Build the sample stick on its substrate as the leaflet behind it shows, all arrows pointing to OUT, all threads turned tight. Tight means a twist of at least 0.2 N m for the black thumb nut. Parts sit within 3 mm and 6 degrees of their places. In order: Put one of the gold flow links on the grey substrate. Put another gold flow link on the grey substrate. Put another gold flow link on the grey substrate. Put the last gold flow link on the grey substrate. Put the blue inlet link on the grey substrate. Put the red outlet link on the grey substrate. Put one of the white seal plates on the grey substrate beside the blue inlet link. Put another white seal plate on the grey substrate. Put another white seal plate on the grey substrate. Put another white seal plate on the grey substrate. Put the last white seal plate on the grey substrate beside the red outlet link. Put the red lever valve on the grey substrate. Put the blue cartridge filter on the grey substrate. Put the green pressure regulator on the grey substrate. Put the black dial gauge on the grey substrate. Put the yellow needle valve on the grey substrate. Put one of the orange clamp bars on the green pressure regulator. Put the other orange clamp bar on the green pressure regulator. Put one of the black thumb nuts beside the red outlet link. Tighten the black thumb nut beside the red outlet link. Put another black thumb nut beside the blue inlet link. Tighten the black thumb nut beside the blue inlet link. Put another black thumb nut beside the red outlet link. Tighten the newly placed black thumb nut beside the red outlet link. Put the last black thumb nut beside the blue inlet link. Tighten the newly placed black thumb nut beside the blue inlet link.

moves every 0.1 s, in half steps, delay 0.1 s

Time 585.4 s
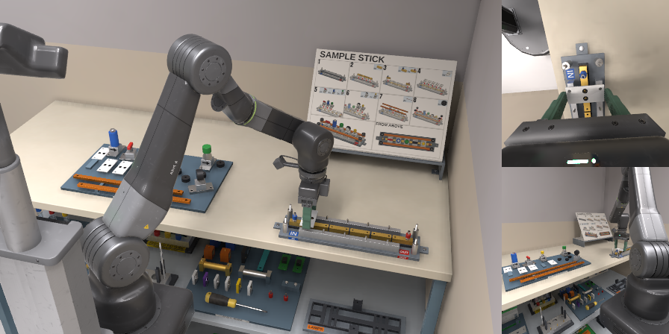C533 R533725530500600500528500596071e471604503

R498512499
R498506499
R497502498
hold
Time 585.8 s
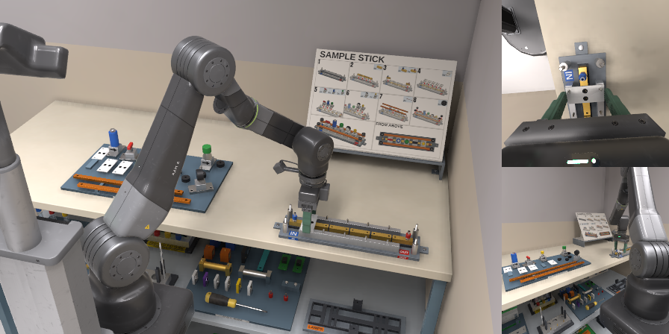C533 R534727530500600500528500596071e472605503

hold
R498500499500500500510
R498500499500500500506
hold
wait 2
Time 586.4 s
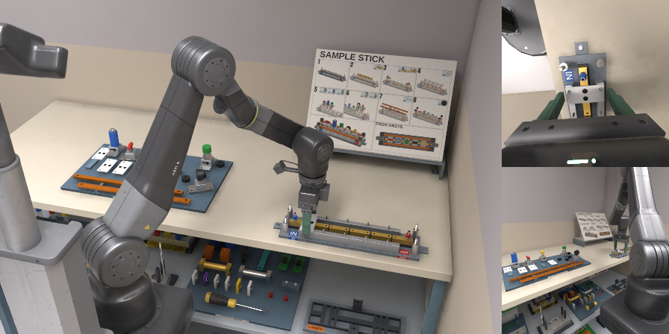C533 R534727530500600500528500596081e472605503

hold
hold
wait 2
R496480500500500500503
R492460502
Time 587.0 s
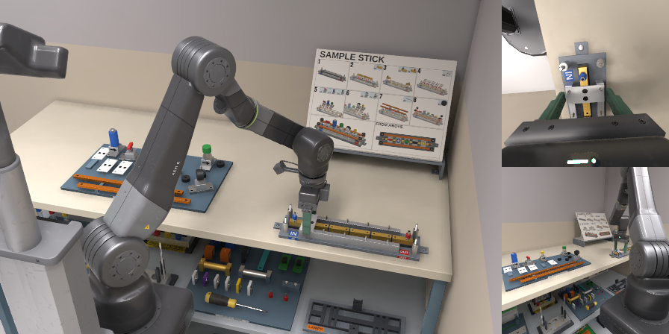C533 R534727530500600500528500596077e472605503

R476444513
R452440525
R423448543
R403460556
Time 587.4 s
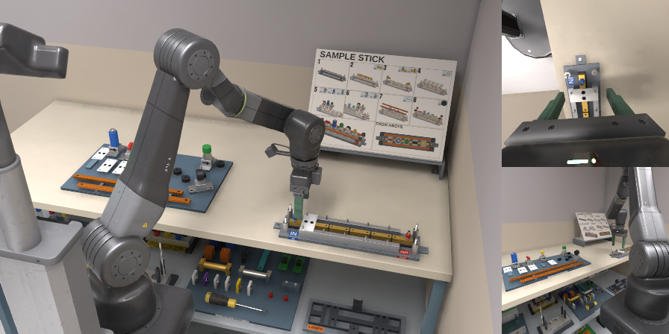C533 R526715534500600500528500596080e464600501

R393476562
R390486563
R389494564
R389500564
